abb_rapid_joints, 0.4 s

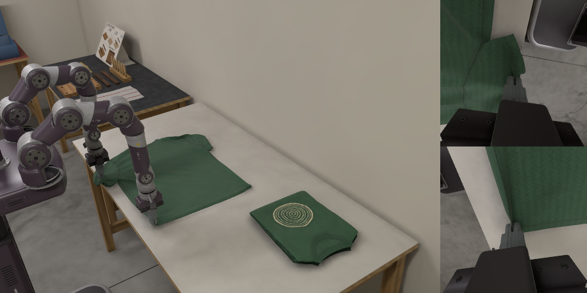R joints 9 53 33 91 3 3 -102, 395 -244 30, 0 0 -100, 100 -1 0, 2. L joints 3 46 43 99 1 -6 -94, 333 201 34, -1 0 -100, -100 0 1, 2. Torso joints 827. Base. Camera -46 -1573 1137, 44 75 -50, 84 -53 -6
T_ROB_R: MoveAbsJ [9.5,52.8,33.3,90.7,2.8,2.8,-102.0], vmax, fine, tool0;
T_ROB_R: g_MoveTo 2.5;
T_ROB_L: MoveAbsJ [2.5,45.7,42.7,98.7,1.2,-6.3,-93.8], vmax, fine, tool0;
T_ROB_L: g_MoveTo 2.2;
Set_torso [826.9];
Set_base [0.0,0.0,0.0];

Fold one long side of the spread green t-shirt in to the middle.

T_ROB_R: MoveAbsJ [10.2,49.2,38.8,91.8,3.1,0.1,-103.0], vmax, fine, tool0;
T_ROB_R: g_MoveTo 0.0;
T_ROB_L: MoveAbsJ [2.8,44.3,44.7,101.3,0.8,-9.5,-93.7], vmax, fine, tool0;
T_ROB_L: g_MoveTo 0.0;
Set_base [-0.1,0.0,0.0];
